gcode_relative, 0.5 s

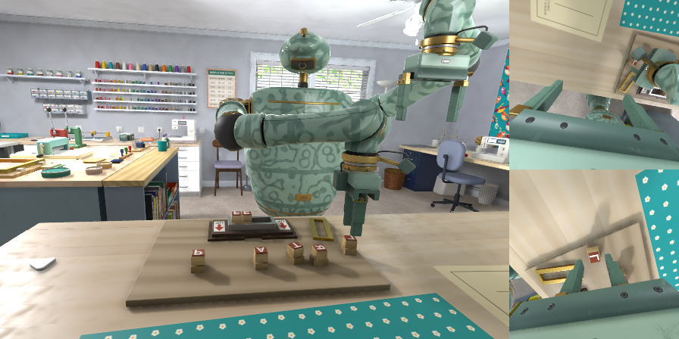R 514 -9 75, 1 0 -100, 99 -16 0, 40. L 464 159 303, -1 0 -100, 0 -100 0, 110. Base. Camera 994 -276 301, -97 12 -22, 11 99 3

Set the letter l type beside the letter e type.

T1 G91 G1 X0.6 Y-0.4 Z-27.8 A0.0 B0.0 C-0.3 S39.7
